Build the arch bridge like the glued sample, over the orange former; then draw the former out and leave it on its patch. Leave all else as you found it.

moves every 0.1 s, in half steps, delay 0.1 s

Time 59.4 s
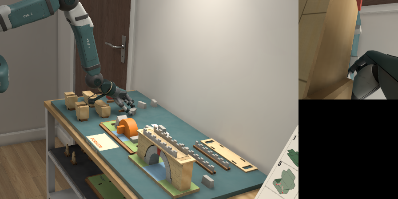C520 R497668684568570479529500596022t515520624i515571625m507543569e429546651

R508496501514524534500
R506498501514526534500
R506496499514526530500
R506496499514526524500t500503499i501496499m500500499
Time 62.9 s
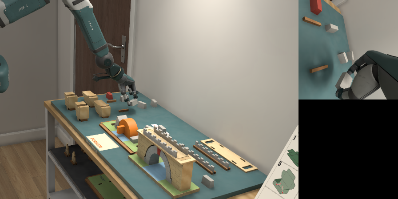C520 R497653682537590477553500585022t515520625i515571625m507543569e424532646

R505430438500512502500
R509454417500516502500
R511476404500518500500
R512490398498518500500
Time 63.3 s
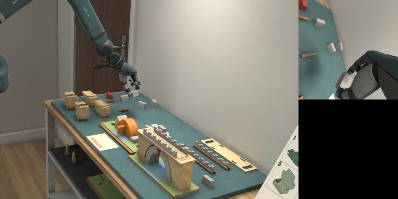C520 R498641670534590475560500580022t515520625i515571625m507543569e418520637

R512498396498518500500
R512500396500520500500
R512502394500520500500
R512500394498520500500
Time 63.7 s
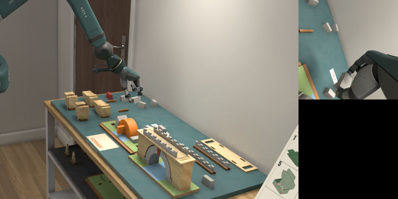C520 R500639646530590470572499569022t515520625i515571625m507543569e418517628

R512502394498520500500
R512508396500520500500
R511522401500520500500
R510534409500518500500
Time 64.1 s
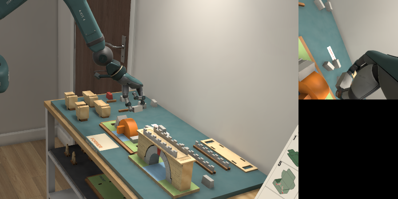C520 R502640627525590466581500559022t515520625i515571625m507543569e420517619

R506548434500512500500
R503556461498506500500
R502550479498504498500
R502538487t499505499
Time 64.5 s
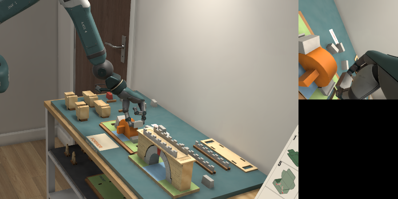C520 R503652612522590463586500551022t515520625i515571625m507543569e426524613

R499526494500502500500
R498518498
R498510500
R500504500
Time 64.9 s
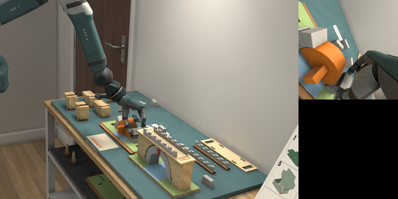C520 R503657611521590463587500550022t514520624i515571625m507543569e430528613

hold
hold
R498508500500500498500
R498516500
R498518502
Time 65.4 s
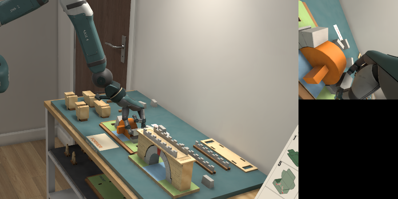C520 R503658611522590463587500550022t514520624i515571625m507543569e430529613

R500516502
R500510500
R500506500
R500504500
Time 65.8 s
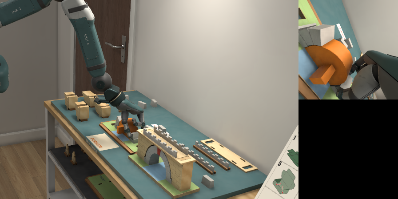C520 R503661611522590463587499550022t514520624i515571625m507543569e432532613

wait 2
Rt500503500i500498500
Rt500499500i500499500
Rt500498500i500502500
Rt500496500i500504500
Rt500491500i500510500m500500501
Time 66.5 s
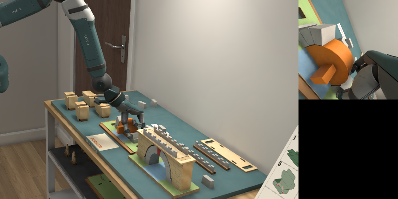C520 R503662611522590463587499550025t514518625i515572625m507543569e432532613

Rt501493500m500500503
Rt501496500m500500504
Rm500500504
hold
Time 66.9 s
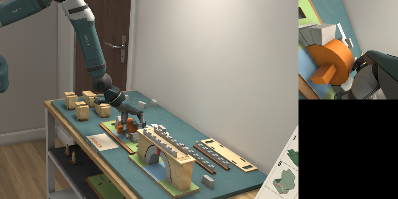C520 R503662611522590463587499550036t514512625i515581626m507543572e432532613

Rm500500502
R497490505t500498500i500502500
R494474509500498500500
R487456521502498500500
R478440536508500499500
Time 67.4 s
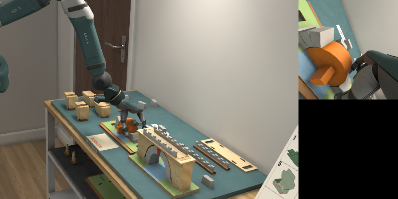C520 R502659612523590463586499551037t515511625i515583626m507543574e431530613

R466442557512500500500
R455460575513498502500
R448478586513496504500
R448488593515494503500
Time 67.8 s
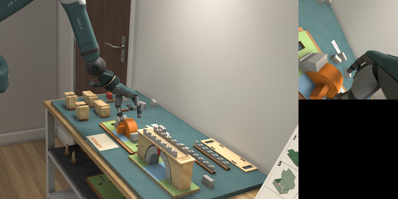C520 R495648624523592470586495551038t514510625i515583625m507543574e422520618

R446490595515494503500
R446490593515492503500
R446490595515492503500
R446492595513492504500
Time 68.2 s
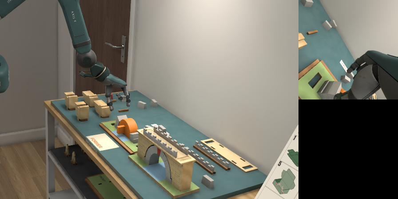C520 R484646644522596481583491554038t514510625i515583625m507543574e417516626

R446492595513490506500
R444492595513490506500
R446490595513492506500
R446490595514492508500
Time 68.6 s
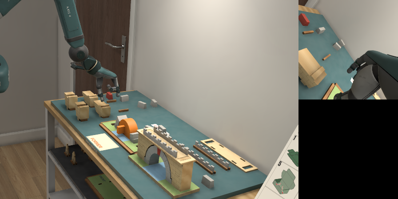C520 R472644664520598492580489559038t514510625i515583625m507543574e411513635

R444492595514490508500
R444492595512490508500
R446492597512490508500
R446492597512492508500
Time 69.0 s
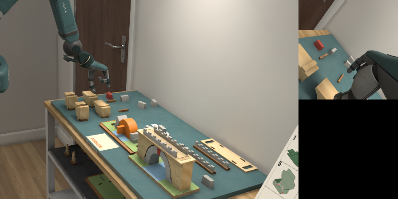C520 R462642682516599501577487563038t514510625i515583625m507543574e405512643

R444492595512492510500
R444490595512492510500
R444490595510492510500
R444490595510492510500
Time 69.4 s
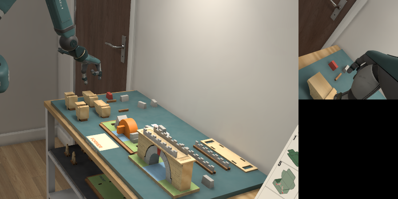C520 R449640705508599511573487567038t514510625i515583625m507543574e399512650

R444492595510494510500
R446492595510494510500
R446492593508494513500
R444492593508496513500
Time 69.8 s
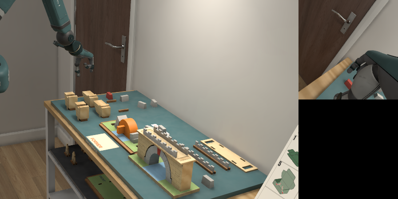C520 R437638726499598518571488570038t514510625i515583625m507543574e394514658

R444490595510496512500
R446490593508496513500
R446490593508498513500
R446492593508498513500
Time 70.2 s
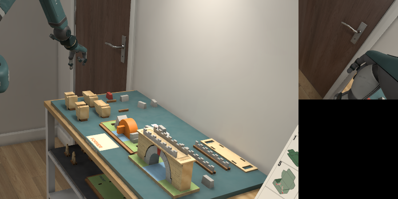C520 R425636746489597523570491571038t514510625i515583625m507543574e389518665

R446492593506498513500
R448492593506500513500
R448492593506500513500
R448492593506500513500
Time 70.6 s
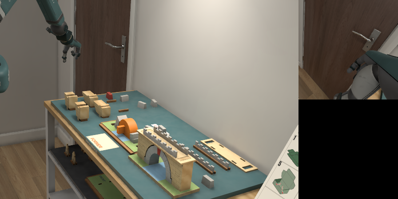C520 R414634767480594528570494571038t514510625i515583625m507543574e385524673

R447492591506502513500
R447492589504502513500
R461492566504502509500
R481496530
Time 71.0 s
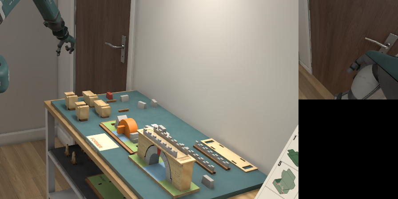C520 R402633787471591531571499571038t514510625i515583625m507543574e380532681

hold
hold
R500500500
R500500500500500500500 B500500498
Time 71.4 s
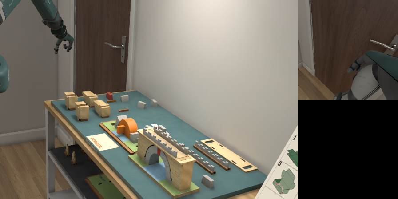C520 R400632791469590532571499570038t514510625i515583625m507543574e379534683

B500500494
B500500486
B500500478
R504500499 B500500471
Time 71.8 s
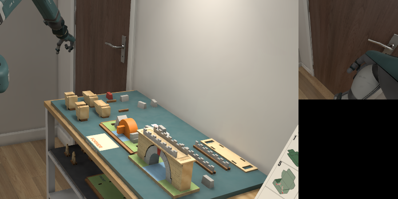C520 R403632790470590532572499569038t514510625i515583625m507543574e381534682

B500500465
B500500458
B500500452
R502500500 B500500446
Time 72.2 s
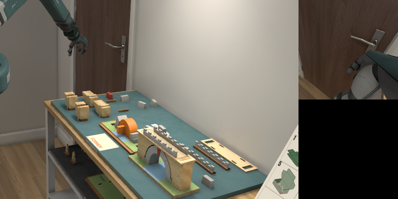C520 R422632783474590535579499561038t514510625i515583625m507543574e389534678

B500500441
B500500436
B500500431
R502498498 B500500427
